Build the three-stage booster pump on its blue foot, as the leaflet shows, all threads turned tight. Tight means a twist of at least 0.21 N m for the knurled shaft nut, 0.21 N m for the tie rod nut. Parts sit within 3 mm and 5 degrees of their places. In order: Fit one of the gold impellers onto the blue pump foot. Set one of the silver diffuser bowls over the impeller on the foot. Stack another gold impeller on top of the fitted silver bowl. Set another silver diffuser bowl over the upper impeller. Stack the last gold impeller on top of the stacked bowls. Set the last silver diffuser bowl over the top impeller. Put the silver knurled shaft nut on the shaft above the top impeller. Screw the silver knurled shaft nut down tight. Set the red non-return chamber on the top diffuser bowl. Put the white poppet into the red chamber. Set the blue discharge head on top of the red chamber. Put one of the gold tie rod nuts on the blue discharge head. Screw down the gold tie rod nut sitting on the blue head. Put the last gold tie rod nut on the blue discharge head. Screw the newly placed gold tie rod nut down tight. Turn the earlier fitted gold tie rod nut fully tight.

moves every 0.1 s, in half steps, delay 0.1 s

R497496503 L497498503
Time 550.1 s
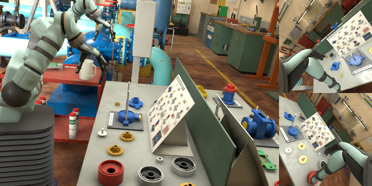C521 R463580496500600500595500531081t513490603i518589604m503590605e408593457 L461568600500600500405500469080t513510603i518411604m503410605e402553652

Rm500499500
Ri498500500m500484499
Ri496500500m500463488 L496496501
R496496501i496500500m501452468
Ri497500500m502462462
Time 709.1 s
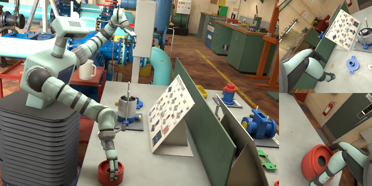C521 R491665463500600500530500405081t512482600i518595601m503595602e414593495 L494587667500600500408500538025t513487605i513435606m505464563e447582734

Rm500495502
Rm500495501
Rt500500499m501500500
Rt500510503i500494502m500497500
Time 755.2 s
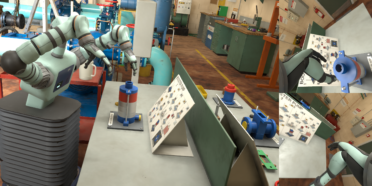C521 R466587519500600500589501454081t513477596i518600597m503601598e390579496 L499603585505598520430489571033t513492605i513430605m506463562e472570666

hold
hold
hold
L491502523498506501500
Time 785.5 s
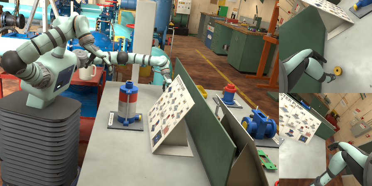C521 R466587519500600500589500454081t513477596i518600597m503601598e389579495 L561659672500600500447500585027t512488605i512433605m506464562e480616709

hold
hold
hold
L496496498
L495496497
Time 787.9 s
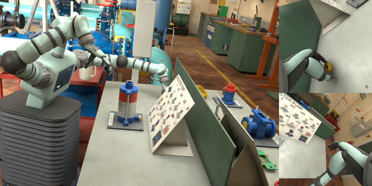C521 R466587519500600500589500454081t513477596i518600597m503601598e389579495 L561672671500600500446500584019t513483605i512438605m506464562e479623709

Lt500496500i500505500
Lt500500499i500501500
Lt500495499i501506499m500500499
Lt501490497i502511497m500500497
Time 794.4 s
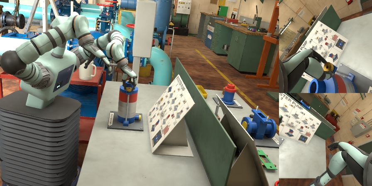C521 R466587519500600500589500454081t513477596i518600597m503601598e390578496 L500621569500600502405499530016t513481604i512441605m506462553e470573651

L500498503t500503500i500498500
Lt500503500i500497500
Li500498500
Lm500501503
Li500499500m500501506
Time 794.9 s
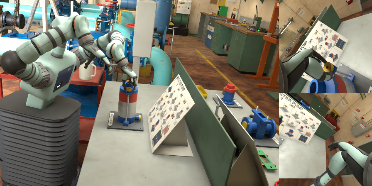C521 R466587519500600500589500454081t513477596i518600597m503601598e390578496 L500621569500600502405499530020t513483604i512438605m506462553e470573651

Lm500502506
Lm500500505
Lm500500504
Lt499501500
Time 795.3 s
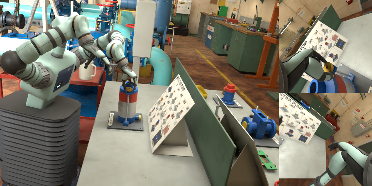C521 R466587519500600500589500454081t513477596i518600597m503601598e389578496 L500621569500600502405499530020t513484604i512437605m506464559e470573651

hold
L499498508m500500501
L504500530
L503500544497500500500
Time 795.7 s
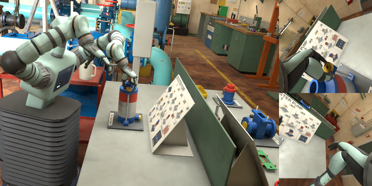C521 R466587519500600500589500454081t513477596i518600597m503601598e390578496 L500621570500600502405499530021t513484604i512437605m506464562e470573651

L482500525
L465498495
L465496467
L478496451
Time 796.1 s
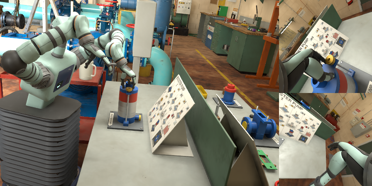C521 R466587520500600500589500454081t513477596i518600597m503601598e389579495 L497621574500600500405500530022t512485604i512436605m506464562e471571656

L495498447
L515496459i503513500
L534496488i501505500
L542496517i500501500
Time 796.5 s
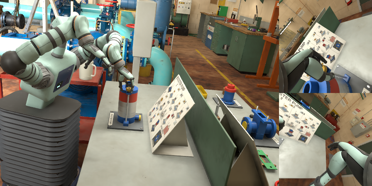C521 R466587519500600500589500454081t513477596i518600597m503601598e389579495 L497622565500600501405500530022t512485604i512435605m506464562e468573646

L533498540
L517498553t500499500
L499496555t493495500i500499500
L479498543t493490500
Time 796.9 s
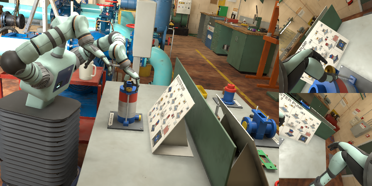C521 R466587519500600500589500454081t513477596i518600597m503601598e390578496 L504621570500600500405500530029t518492605i513438605m506464562e472574652

L461498516t498495500
L456494490t500499500
L462496466
L479496452
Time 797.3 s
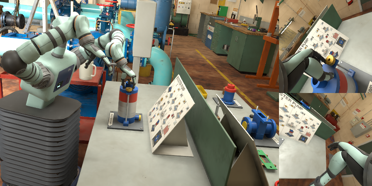C521 R466587519500600500589500454081t513477596i518600597m503601598e389579495 L497621574500600500405500530021t512483605i512436605m506464562e471571656

L497498448i503509500
L514496460i503513500
L534496488i501505500
L542498517i500501500
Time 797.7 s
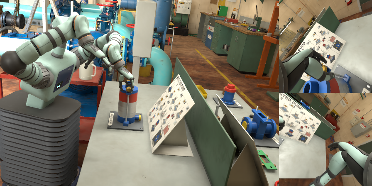C521 R466587519500600500589500454081t513477596i518600597m503601598e389579495 L497621564500600501405500530021t512484605i513437605m506464562e469574646

L536498540i499499500
L517496553
L499498555i500499500
L480498545t492490499i500499500
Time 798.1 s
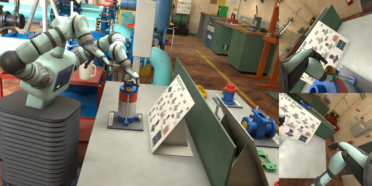C521 R466587519500600500589500454081t513477596i518600597m503601598e390578496 L503621569500600500405500530029t518492605i513438605m506464562e472575652

L463496518t497495499
L456496490t500499500
L461496465
L478496454
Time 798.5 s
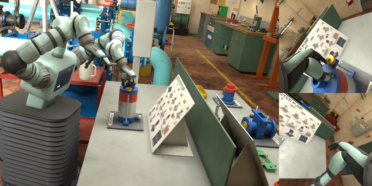C521 R466587519500600500589500454081t513477596i518600597m503601598e389579495 L498621574500600500405500530021t511483604i512436605m506464562e471571656

L497498448i503509500
L515496459i503513500
L534496488i501506500
L542498517i500501500
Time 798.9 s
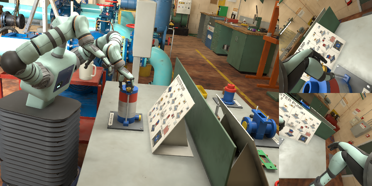C521 R466587519500600500589500454081t513477596i518600597m503601598e389579495 L497621563500600501405500530021t512484605i513437606m506464562e469574646

L534498542
L517496553i500498500
L499496555t493495499e508486548
L480498545t492490499e500482538
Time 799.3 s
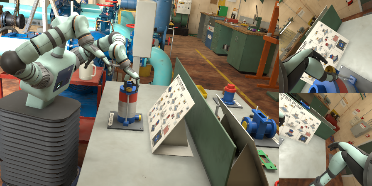C521 R466587519500600500589500454081t513477596i518600597m503601598e390578496 L503621569500600500405500530029t519492605i513438606m506464562e472575652

L463498518t497496499e495486512
L456496490t500499500e487488485
L461496465
L476496452i500501500
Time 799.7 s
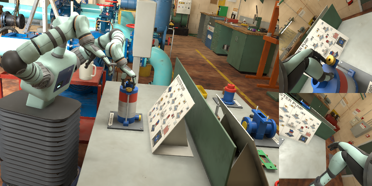C521 R466587519500600500589500454081t513477596i518600597m503601598e390579495 L498622574500600500405500530021t511484604i513436606m506464562e471571656

L497496448i503509500
L517496460i502513499
L535496489i501505499
L542498517i500501500
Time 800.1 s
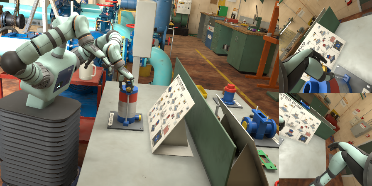C521 R466587519500600500589500454081t513477596i518600597m503601598e389579495 L497621563500600501405500530021t512484604i513437605m506464562e468573646

L533498540
L517498553i499498501
L499498555
L480496545t492491499
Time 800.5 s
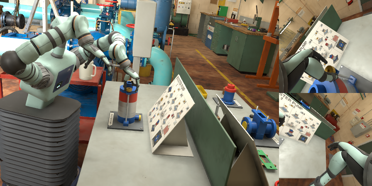C521 R466587519500600500589500454081t513477596i518600597m503601598e390579496 L503621568500600500405500530027t520491605i513438605m506464562e472574652

L463496518t497496500
L456496490t499499500
L461496465t501500500
L479496452
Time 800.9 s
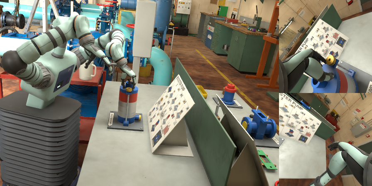C521 R466587519500600500589500454081t513477596i518600597m503601598e390579495 L497621574500600500405500530021t511484605i512436606m506464562e471571656

L498498450i503510499
L513496466i503513499
L519496508i501505499
L517498540i500501500
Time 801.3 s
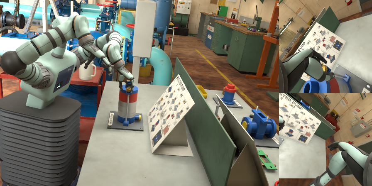C521 R466587519500600500589500454081t513477596i518600597m503601598e389579495 L497621564500600501405500530021t512484604i513437605m506464562e468573646

L511496535i499498500
hold
Li500499500
hold
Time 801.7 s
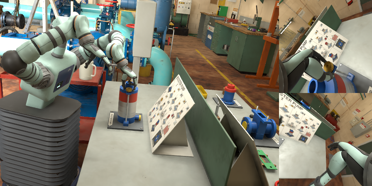C521 R466587520500600500589500454081t513477596i518600597m503601598e390579496 L500621570500600500405500530021t513484604i512437605m506464562e471573652

hold
L498498501
L493498482
L489496465497500500500
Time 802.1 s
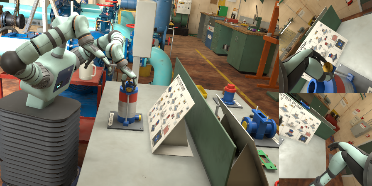C521 R466587519500600500589500454081t513477596i518600597m503601598e390579496 L500621569500600500405500530021t513484604i513437605m506464562e471573651

L508496478
L531498506
L532498536
L520496553
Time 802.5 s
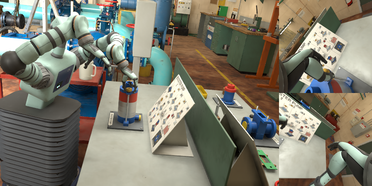C521 R466587519500600500589500454081t513477596i518600597m503601598e390579496 L502621564500600500405500530021t513485604i513437605m506464562e470575647

L501498558t493496500
L484498550t491490499
L465498521
L454496491t500499500
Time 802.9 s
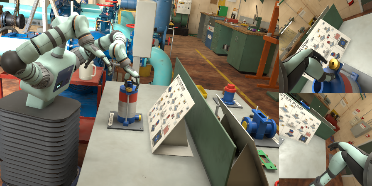C521 R466587520500600500589500454081t513477596i518600597m503601598e390578496 L503622575500600499405501530022t513486605i513437605m506464562e473573658

L459496466
L475496453
L493496451i502507500
L514496460i502512500
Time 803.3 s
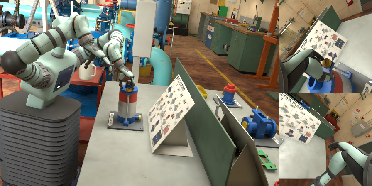C521 R467587519500600500589500454081t513477596i518600597m503601598e390579495 L496621569500600499405500530026t512485604i511427605m506464562e470572652

L533496486i501506500
R499496506 L541498513i500501500
L536498538
L522496552
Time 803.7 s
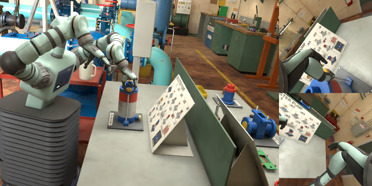C521 R466587519500600500589500454081t513477596i518600597m503601598e390579496 L502621565500600500405500530021t513485605i513438605m506464562e470576647

L500498554t493495499i500499500e508486545
L482500548t491489499
L464498522t497494499
L454496494t500498500
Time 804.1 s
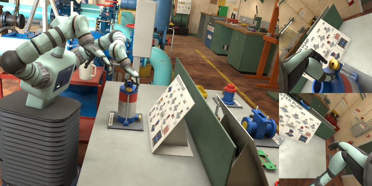C521 R466587519500600500589500454081t513477596i518600597m503601598e390578496 L502622575500600499405501530022t513486604i513437605m506464562e472572657

L461496468t501501500
L476496452
L494496448i502507500
L513496459i503512500
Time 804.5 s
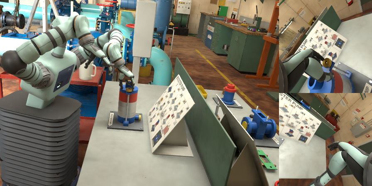C521 R467587519500600500589500454081t513477596i518600597m503601598e389579495 L496621570500600499405500530026t512484604i510427605m506464562e469571652

L533496486
L543498514i500501500
L536498538
L521496550
